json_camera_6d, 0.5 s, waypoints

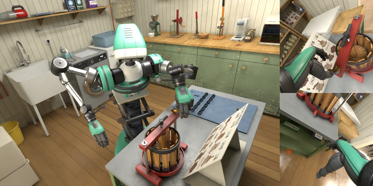R -239 296 1082, 10 86 50, 62 34 -71, 96, tips 15 -12 123, 21 105 125, 4 106 125, -12 107 122, -28 104 102. L 213 102 872, 10 85 51, -20 -49 85, 47, tips 17 -13 125, 23 -75 125, 6 -75 125, -10 -40 66, -21 -39 59. Base. Camera 808, -10 -86 -50
{"right": {"position": [-0.239, 0.296, 1.082], "rotation": [0.777, -0.379, 0.502, 0.622, 0.338, -0.706], "gripper": 0.096, "thumb": [0.015, -0.012, 0.123], "index": [0.021, 0.105, 0.125], "middle": [0.004, 0.106, 0.125], "ring": [-0.012, 0.107, 0.122], "little": [-0.028, 0.104, 0.102]}, "left": {"position": [0.213, 0.102, 0.872], "rotation": [-0.975, 0.190, -0.118, -0.198, -0.487, 0.851], "gripper": 0.047, "thumb": [0.017, -0.013, 0.125], "index": [0.023, -0.075, 0.125], "middle": [0.006, -0.075, 0.125], "ring": [-0.010, -0.040, 0.066], "little": [-0.021, -0.039, 0.059]}, "base": [0.000, 0.000, 0.000]}

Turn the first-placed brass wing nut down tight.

{"right": {"position": [-0.239, 0.296, 1.082], "rotation": [0.777, -0.379, 0.502, 0.622, 0.339, -0.706], "gripper": 0.096, "thumb": [0.015, -0.012, 0.123], "index": [0.021, 0.105, 0.125], "middle": [0.004, 0.106, 0.125], "ring": [-0.013, 0.107, 0.122], "little": [-0.028, 0.104, 0.102]}, "left": {"position": [0.191, 0.117, 0.851], "rotation": [-0.975, 0.190, -0.117, -0.196, -0.483, 0.853], "gripper": 0.039, "thumb": [0.012, -0.022, 0.124], "index": [0.023, -0.075, 0.125], "middle": [0.006, -0.074, 0.125], "ring": [-0.010, -0.040, 0.065], "little": [-0.021, -0.040, 0.059]}, "base": [0.000, 0.000, 0.000]}
